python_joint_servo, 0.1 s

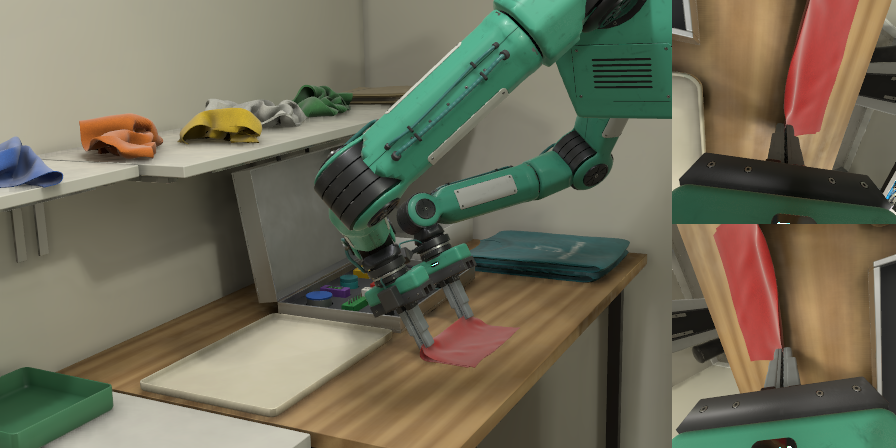R joints 26 20 -60 83 58 -96 -37, 385 -77 27, -48 9 -87, 88 -3 -48, 2. L joints 45 26 -89 85 76 -79 -32, 389 95 28, -46 -5 -89, -89 2 46, 2. Torso joints 842. Base. Camera -279 1518 585, 50 -84 -21, -87 -50 -4
right.servo_j([0.450, 0.351, -1.051, 1.454, 1.006, -1.668, -0.641])
right.gripper.move(0.002)
left.servo_j([0.781, 0.461, -1.559, 1.478, 1.324, -1.370, -0.563])
left.gripper.move(0.002)
torso.move(0.842)
base.move(0.000, 0.000, 0.000)

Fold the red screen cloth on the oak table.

right.servo_j([0.449, 0.351, -1.051, 1.456, 1.007, -1.669, -0.640])
right.gripper.move(0.020)
left.servo_j([0.781, 0.462, -1.559, 1.480, 1.325, -1.371, -0.563])
left.gripper.move(0.020)
